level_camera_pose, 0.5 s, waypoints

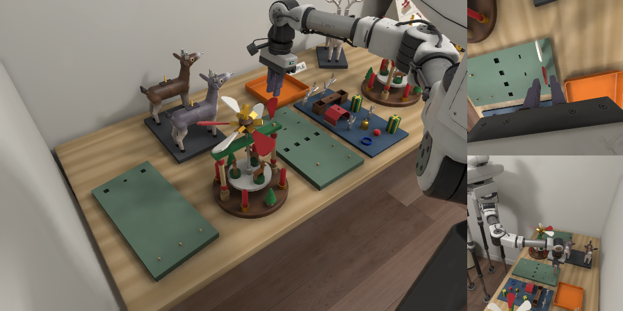R 97 556 895, -11 99 -10, -57 2 82, 20. Base. Camera 679, -3 67 74, 100 4 0
R524639474489599490443502582020 B500500500

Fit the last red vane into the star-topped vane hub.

R524651473
